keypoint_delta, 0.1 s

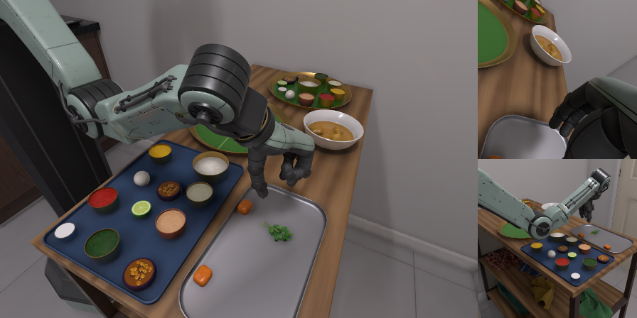R 85 356 345, 8 99 -8, 81 -2 59, 45, tips 19 24 149, 31 88 150, 9 88 150, -13 49 79. Base. Camera 456, 2 65 76, 100 -4 0

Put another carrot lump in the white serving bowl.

R466500461498499492501501503t500500500i500500500m500500500r500500499 B500500500
